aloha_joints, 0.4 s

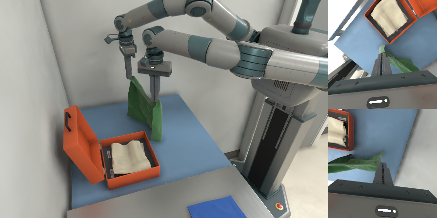R joints 123 -9 128 85 51 67 133, 642 -452 256, 0 0 -100, -15 -99 0, 3. L joints 104 -14 -96 54 -74 90 -69, 630 -199 257, 0 0 -100, 69 -72 0, 4. Torso joints 750. Base. Camera 1009 497 749, -43 -70 -57, -86 51 2
[1.809, -0.250, -1.672, 0.940, -1.294, 1.579, -1.196, 0.03, 2.149, -0.153, 2.227, 1.476, 0.891, 1.167, 2.314, 0.02, 0.750, 0.000, 0.000, 0.000]

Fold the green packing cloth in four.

[1.801, -0.235, -1.648, 0.902, -1.318, 1.609, -1.604, 0.05, 2.150, -0.163, 2.247, 1.429, 0.871, 1.185, 2.244, 0.00, 0.750, 0.000, 0.000, 0.000]
